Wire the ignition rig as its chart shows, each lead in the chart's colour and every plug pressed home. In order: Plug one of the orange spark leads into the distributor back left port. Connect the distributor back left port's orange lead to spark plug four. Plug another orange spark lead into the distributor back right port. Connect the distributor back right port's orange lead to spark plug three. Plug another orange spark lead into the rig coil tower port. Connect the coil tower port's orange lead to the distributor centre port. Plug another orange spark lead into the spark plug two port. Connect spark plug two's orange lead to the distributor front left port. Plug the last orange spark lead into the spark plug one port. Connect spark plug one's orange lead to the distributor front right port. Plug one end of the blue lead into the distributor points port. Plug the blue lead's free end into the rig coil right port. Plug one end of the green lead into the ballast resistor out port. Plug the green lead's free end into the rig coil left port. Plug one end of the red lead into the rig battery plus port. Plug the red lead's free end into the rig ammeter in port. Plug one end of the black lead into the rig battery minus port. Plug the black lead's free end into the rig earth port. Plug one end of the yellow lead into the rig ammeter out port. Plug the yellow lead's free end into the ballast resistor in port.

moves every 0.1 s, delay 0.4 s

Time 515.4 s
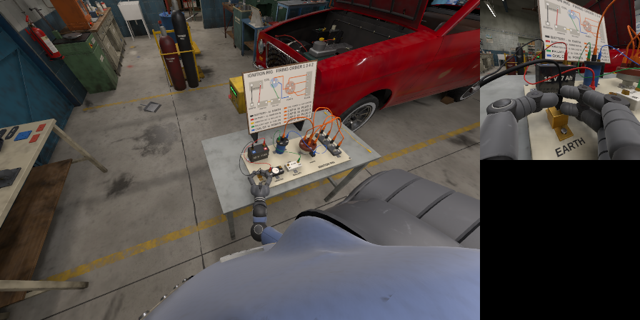C552 R531706394509501600600500491003t500485658i515510659m485512659e605677243

R499499499t500501500m500498500
hold
R499499499
hold
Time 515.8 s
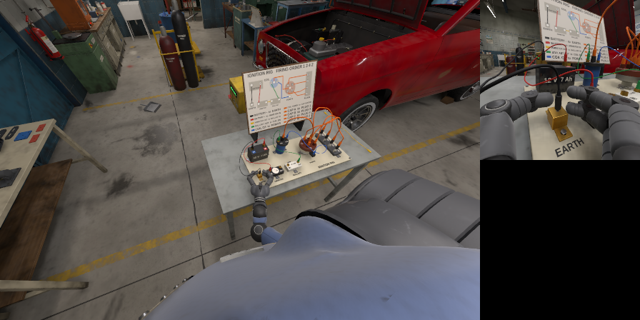C552 R530705393509500600600500491021t500478659i515520660m485522660e605677242

hold
Rt500505500i500495500m500495500
hold
Ri500495500m500495500
Rt500503500i500495500m500495500
Rt500503500i500495500m500495500
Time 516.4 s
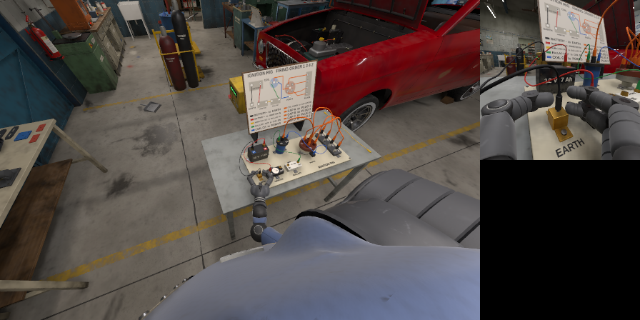C552 R530705393509500600600500491019t500479659i515520660m485520660e605677242

Rt500503500i500495500m500495500
Rt500499500i500495500m500498500
Rt500500499i500500499m500499499
Rt500506496i500497497m500494496
